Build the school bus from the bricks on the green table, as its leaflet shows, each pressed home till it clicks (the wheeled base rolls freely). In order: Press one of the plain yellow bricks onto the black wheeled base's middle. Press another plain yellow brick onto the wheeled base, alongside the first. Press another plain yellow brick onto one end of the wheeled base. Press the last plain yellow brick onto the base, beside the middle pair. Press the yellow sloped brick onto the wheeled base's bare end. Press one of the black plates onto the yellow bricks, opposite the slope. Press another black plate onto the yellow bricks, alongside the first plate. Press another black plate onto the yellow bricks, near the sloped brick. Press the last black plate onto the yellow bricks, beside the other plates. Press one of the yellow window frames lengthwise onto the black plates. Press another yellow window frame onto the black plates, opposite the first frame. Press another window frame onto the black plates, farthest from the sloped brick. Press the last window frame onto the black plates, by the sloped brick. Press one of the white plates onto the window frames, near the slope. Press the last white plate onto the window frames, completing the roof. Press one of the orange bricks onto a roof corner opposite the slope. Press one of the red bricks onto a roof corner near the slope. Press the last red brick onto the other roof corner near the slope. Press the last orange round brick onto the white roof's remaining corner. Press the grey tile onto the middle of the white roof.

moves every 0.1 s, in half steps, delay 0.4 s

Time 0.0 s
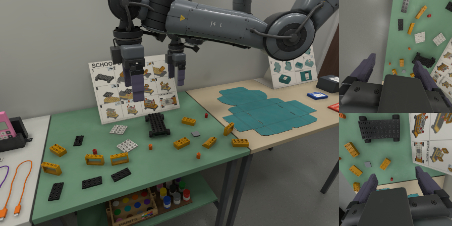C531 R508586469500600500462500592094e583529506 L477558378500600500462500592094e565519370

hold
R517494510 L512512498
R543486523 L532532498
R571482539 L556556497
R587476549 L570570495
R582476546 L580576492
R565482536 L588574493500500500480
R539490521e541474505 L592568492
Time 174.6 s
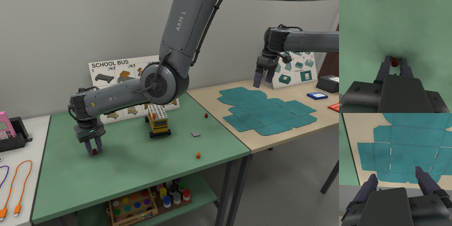C531 R612593477500600500580500560094e662531411 L427635402500600500579500561020e499545365

hold
L500486500
L501468502
L514456515
L533450533
L556450558
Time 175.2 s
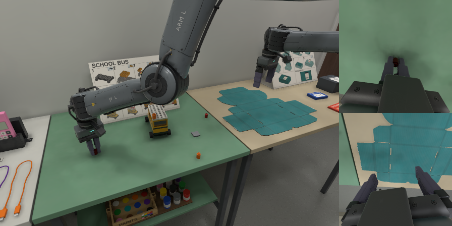C531 R612593477500600500580500560094e662531411 L427635402500600500579500561014e499545365

L571454574
L578456583
L580456584
L580456584
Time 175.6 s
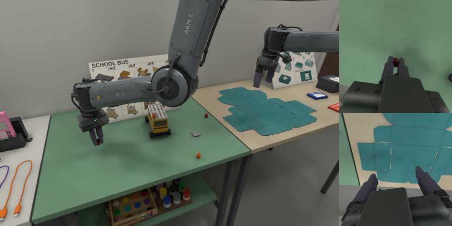C531 R612593477500600500580500560094e662531411 L432624407500600500579500561014e505546366

L580458583
L580460583
L578462585
L575468582
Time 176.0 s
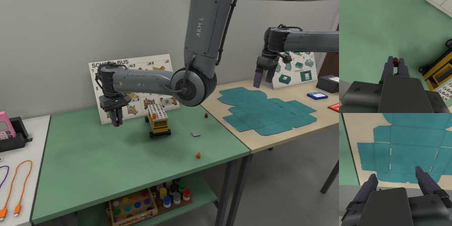C531 R612593477500600500580500560094e662531412 L449614426500600500579500561014e517548371

L569476575
L554486556
L537492538
L517496518
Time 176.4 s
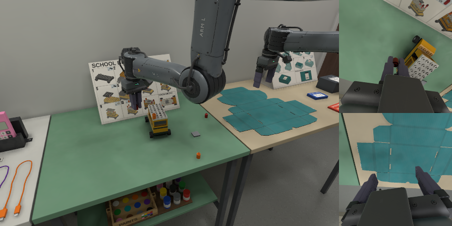C531 R612593477500600500580500560094e662531412 L467605444500600500579500561014e523548375

hold
hold
hold
hold
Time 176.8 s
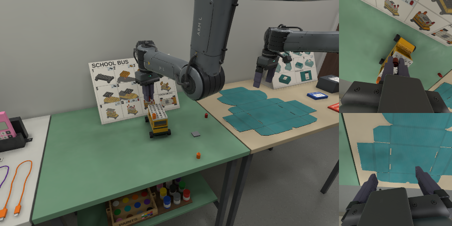C531 R612593477500600500580500560094e662531411 L478602455500600500579500561014e523548378

L500512500
L499524498
L499520498
L500512500
L501510502
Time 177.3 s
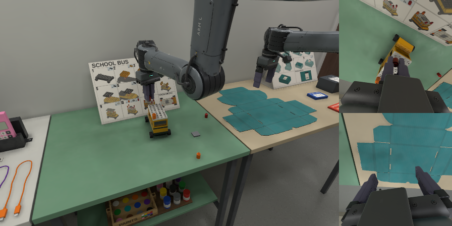C531 R612593477500600500580500560094e662531411 L478602455500600500579500561014e523548379

L500508500
L500506500
L500506500
L500504500
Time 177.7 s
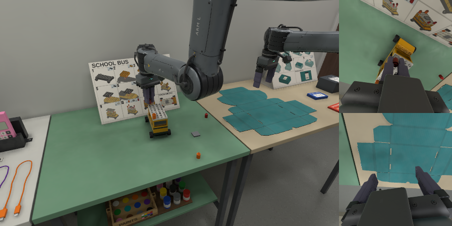C531 R612593477500600500580500560094e662531411 L478606455500600500579500561014e521548378

hold
L500504500
hold
hold
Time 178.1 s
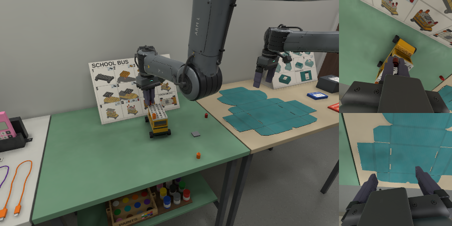C531 R612593477500600500580500560094e662531411 L478608455500600500579500561014e521548378

hold
L499506498
L499508498
L501512496
